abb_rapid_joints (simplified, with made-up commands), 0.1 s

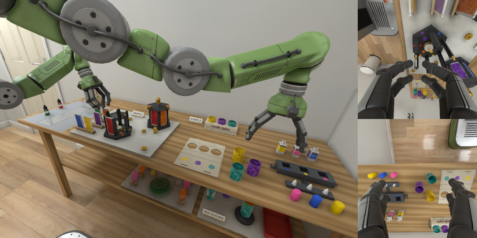R joints 58 66 -10 49 131 133 -16, 413 -719 232, 0 0 -100, 0 100 0, 126, tips 18 -74 147, 18 74 147, -18 74 147, -18 -74 147. L joints -9 -12 51 80 149 146 -38, 462 27 191, 0 -43 -90, 100 0 0, 18, tips 18 17 147, 18 -17 147, -18 -17 146, -18 16 147. Torso joints 790. Base. Camera -96 -588 499, 84 31 -44, 37 -93 4
T_ROB_R: MoveAbsJ [57.5,65.6,-10.1,49.4,131.2,132.7,-16.3], v10, fine, tool0;
T_ROB_R: g_MoveTo 126.1;
T_ROB_R: Set_thumb [18.4,-73.8,146.7];
T_ROB_R: Set_index [18.4,73.6,146.7];
T_ROB_R: Set_middle [-18.4,73.6,146.7];
T_ROB_R: Set_ring [-18.4,-73.6,146.7];
T_ROB_L: MoveAbsJ [-8.8,-12.3,51.3,79.5,149.1,145.7,-37.6], v10, fine, tool0;
T_ROB_L: g_MoveTo 17.6;
T_ROB_L: Set_thumb [18.3,16.8,146.5];
T_ROB_L: Set_index [18.4,-16.7,146.8];
T_ROB_L: Set_middle [-18.4,-17.0,146.3];
T_ROB_L: Set_ring [-18.4,16.4,146.5];
Set_torso [790.2];
Set_base [0.0,0.0,0.0];

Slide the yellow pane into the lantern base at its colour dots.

T_ROB_R: MoveAbsJ [57.5,65.6,-10.1,49.5,131.2,132.8,-16.4], v10, fine, tool0;
T_ROB_L: MoveAbsJ [-1.9,-13.6,53.5,76.5,147.2,148.5,-46.9], v300, fine, tool0;
T_ROB_L: g_MoveTo 17.8;
T_ROB_L: Set_thumb [18.3,17.0,146.5];
T_ROB_L: Set_index [18.4,-16.9,146.8];
T_ROB_L: Set_middle [-18.4,-17.2,146.3];
T_ROB_L: Set_ring [-18.4,17.1,146.1];
Set_base [0.0,-0.1,0.0];
